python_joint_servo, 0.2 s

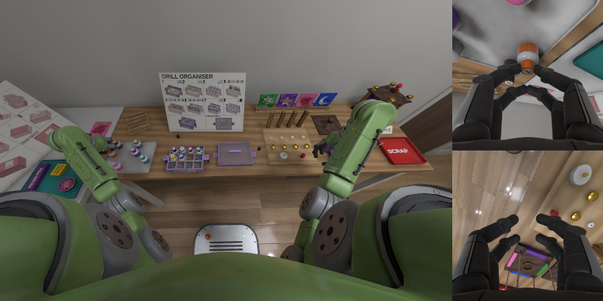R joints 35 -22 95 44 111 158 48, 408 -423 119, 0 0 -100, 88 48 0, 26, tips 18 -21 146, 18 21 147, -18 21 147, -18 -21 147. L joints 45 -4 64 49 36 -95 -76, 510 580 61, 43 25 -87, -50 86 0, 14, tips 18 15 146, 18 -16 146, -18 -6 142, -18 4 142. Torso joints 653. Base. Camera 101 -1 685, 52 -1 -85, -2 -100 0
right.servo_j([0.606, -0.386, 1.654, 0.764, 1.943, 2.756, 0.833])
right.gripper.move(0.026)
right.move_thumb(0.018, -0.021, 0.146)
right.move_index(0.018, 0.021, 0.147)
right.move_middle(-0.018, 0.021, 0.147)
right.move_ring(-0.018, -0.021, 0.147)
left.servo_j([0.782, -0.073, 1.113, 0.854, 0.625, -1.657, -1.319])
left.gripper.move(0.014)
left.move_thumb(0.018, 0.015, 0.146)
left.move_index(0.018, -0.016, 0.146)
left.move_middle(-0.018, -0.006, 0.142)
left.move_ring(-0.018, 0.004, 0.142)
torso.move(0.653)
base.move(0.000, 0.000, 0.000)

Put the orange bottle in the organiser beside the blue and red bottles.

right.move_thumb(0.018, -0.021, 0.147)
right.move_index(0.018, 0.022, 0.147)
right.move_middle(-0.018, 0.022, 0.147)
left.servo_j([0.783, -0.071, 1.130, 0.853, 0.635, -1.679, -1.308])
left.gripper.move(0.000)
left.move_thumb(0.019, -0.005, 0.136)
left.move_index(0.018, 0.014, 0.130)
left.move_middle(-0.018, 0.012, 0.133)
left.move_ring(-0.018, -0.013, 0.133)
